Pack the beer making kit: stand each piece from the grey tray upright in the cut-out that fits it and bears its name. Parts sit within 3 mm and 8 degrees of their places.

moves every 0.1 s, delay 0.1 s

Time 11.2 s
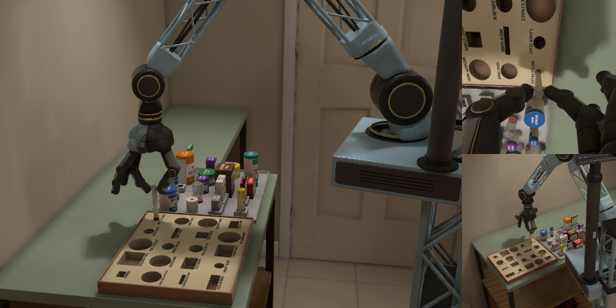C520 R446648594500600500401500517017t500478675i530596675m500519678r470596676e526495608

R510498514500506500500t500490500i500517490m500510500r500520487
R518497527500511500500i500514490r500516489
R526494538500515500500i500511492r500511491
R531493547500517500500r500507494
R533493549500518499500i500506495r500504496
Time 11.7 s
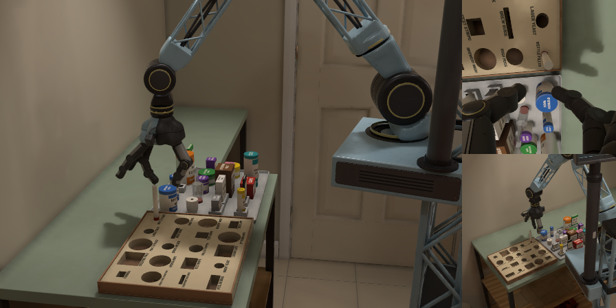C520 R454646606499600500405499532039t500468675i530620660m500530678r470621660e530491611

R532494549500518499500r500503498
R531494546500518499500i500502498
R527495540500515499500
R522496532500513499500
R515498522501508500500
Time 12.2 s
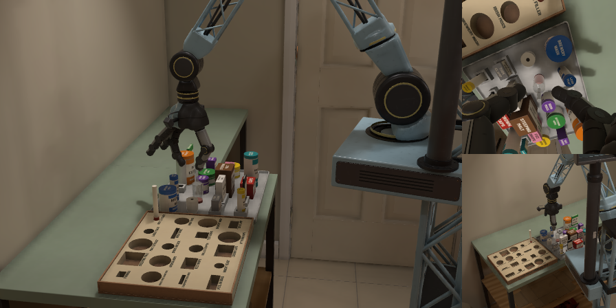C520 R469643628500600499419500558040t500467675i530624657m500530678r470625657e541484618

R510498514501505500500
R504498506
R501500502500501499500
hold
hold
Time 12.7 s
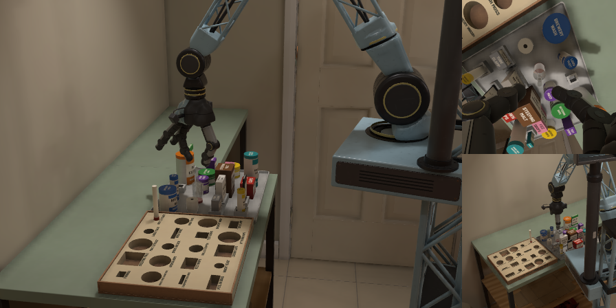C520 R473642633500600500423500564040t500467675i530625657m500530678r470625657e544483619

hold
R500512500
R499525500
R499532500
R499530500
R500526500
